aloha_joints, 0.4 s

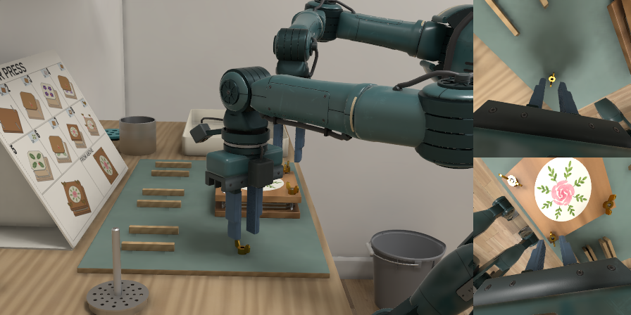R joints 99 25 -99 102 -83 84 6, 426 -56 89, 0 -1 -100, 94 -34 0, 28. L joints 84 43 -86 88 -94 90 -4, 513 224 51, 0 0 -100, -77 -64 0, 26. Torso joints 311. Base. Camera 530 1041 392, 0 -96 -27, -100 0 2
[1.462, 0.743, -1.497, 1.543, -1.647, 1.572, -0.076, 0.23, 1.735, 0.428, -1.731, 1.782, -1.443, 1.458, 0.107, 0.26, 0.311, 0.000, 0.000, 0.000]

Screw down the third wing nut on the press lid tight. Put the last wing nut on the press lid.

[1.451, 0.740, -1.503, 1.539, -1.657, 1.562, -0.084, 0.23, 1.726, 0.435, -1.735, 1.783, -1.448, 1.444, 0.084, 0.26, 0.311, 0.000, 0.000, 0.000]
